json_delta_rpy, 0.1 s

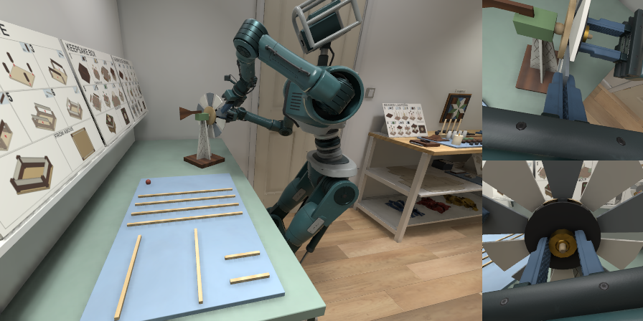R 488 -245 1025, 66 75 3, 73 -66 18, 33. L 429 -156 1064, 54 -43 -72, -66 -75 -4, 3. Base. Camera 334 956 1209, 0 -94 -34, -100 -2 4

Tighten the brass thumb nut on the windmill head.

{"right": {"grip": 0.00}, "left": {"grip": 0.00}}
